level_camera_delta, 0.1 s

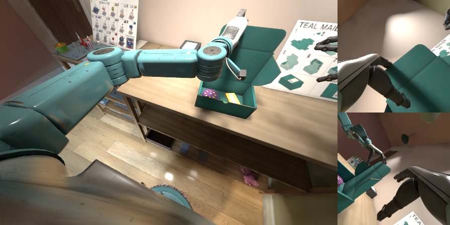R 489 201 337, -40 62 68, -55 -75 37, 96, tips 15 -12 123, 21 106 124, 4 106 125. L 236 176 447, 46 53 71, -28 85 -45, 96, tips 15 12 123, 21 -104 125, 4 -106 125. Base. Camera 1230, 0 81 58, 100 0 0

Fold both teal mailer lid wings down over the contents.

R500500500t500500500i500499500m500500500 L492506477498500501500t500500500i500498499m500500500 B500500500
